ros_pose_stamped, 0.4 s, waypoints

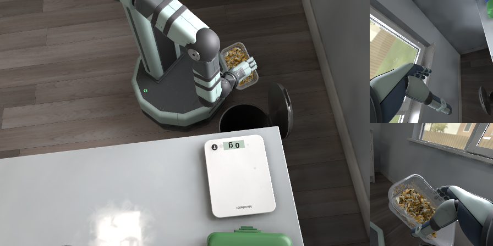R 368 -19 715, -39 43 -81, 46 85 24, 81, tips 13 -11 102, 17 96 99, 3 90 105, -11 94 99. L 547 28 1241, 0 0 -100, -100 0 0, 81, tips 13 10 103, 18 -89 104, 3 -89 105, -11 -90 102. Camera 720 -630 1893, -29 24 -93, 77 63 -8
right_pose: {position: {x: 0.3676, y: -0.0194, z: 0.7146}, orientation: {x: -0.201, y: -0.931, z: -0.180, w: 0.247}}
right_gripper: {position: 0.0806}
right_thumb: {thumb_x: 0.0132, thumb_y: -0.0109, thumb_z: 0.1024}
right_index: {index_x: 0.0174, index_y: 0.0957, index_z: 0.0995}
right_middle: {middle_x: 0.0029, middle_y: 0.0904, middle_z: 0.1049}
right_ring: {ring_x: -0.0106, ring_y: 0.0942, ring_z: 0.0993}
left_pose: {position: {x: 0.5473, y: 0.0279, z: 1.2414}, orientation: {x: 0.707, y: -0.707, z: -0.001, w: 0.000}}
left_gripper: {position: 0.0806}
left_thumb: {thumb_x: 0.0126, thumb_y: 0.0103, thumb_z: 0.1033}
left_index: {index_x: 0.0178, index_y: -0.0890, index_z: 0.1043}
left_middle: {middle_x: 0.0034, middle_y: -0.0895, middle_z: 0.1053}
left_ring: {ring_x: -0.0106, ring_y: -0.0901, ring_z: 0.1021}

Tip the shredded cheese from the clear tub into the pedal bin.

right_pose: {position: {x: 0.3679, y: -0.0198, z: 0.7151}, orientation: {x: -0.202, y: -0.931, z: -0.180, w: 0.246}}
right_gripper: {position: 0.0767}
right_thumb: {thumb_x: 0.0092, thumb_y: 0.0090, thumb_z: 0.1044}
right_index: {index_x: 0.0170, index_y: 0.0824, index_z: 0.1037}
right_middle: {middle_x: 0.0039, middle_y: 0.0722, middle_z: 0.1068}
right_ring: {ring_x: -0.0106, ring_y: 0.0873, ring_z: 0.1013}
left_pose: {position: {x: 0.5471, y: 0.0279, z: 1.2415}, orientation: {x: 0.707, y: -0.707, z: -0.001, w: 0.000}}
